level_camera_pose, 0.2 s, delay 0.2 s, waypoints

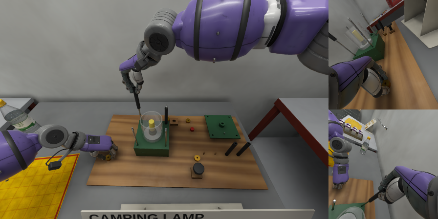R -102 281 358, -1 100 4, -85 -3 53, 6, tips 15 37 124, 24 57 126, 6 59 125, -10 41 61. L -235 533 228, 0 100 0, -94 0 -34, 15, tips 15 -27 125, 24 -59 125, 6 -56 126, -10 -43 56. Base. Head 0 47. Camera 1288, 0 73 68, 100 0 0
R475570340499600504415497553006t500500500i500500500m500500500r500500500 L441633307500600500406500466015t500500500i500500500m500500500r500500500 B500500500 E500500

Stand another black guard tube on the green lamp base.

R475580340498600503409497541000t501507497i499496499m500498499r500500498 L441633307500600500406500466001t502480494i497511496m500507497 B501500500 E500496
